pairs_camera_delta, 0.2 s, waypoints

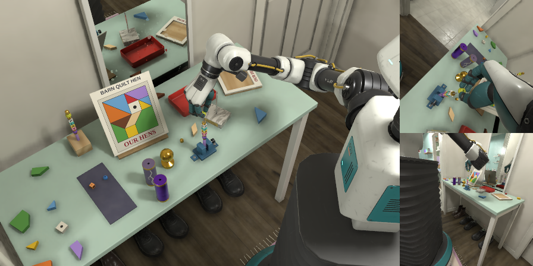R 10 -70 1321, 6 54 84, -70 62 -34, 5, tips 15 35 124, 24 56 125, 7 55 125, -10 43 56, -22 42 51. Base. Camera 2019, -2 -62 -78

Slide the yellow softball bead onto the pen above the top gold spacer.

position x=+2 y=-2 z=+0 grip=-5 thumb thumb_x=+0 thumb_y=+8 thumb_z=-2 index index_x=-1 index_y=-4 index_z=-1 middle middle_x=-1 middle_y=-5 middle_z=-2 ring ring_x=-1 ring_y=+0 ring_z=+0 little little_x=+1 little_y=+0 little_z=+0 | base forward=+0 left=+0 turn_left=+0.0
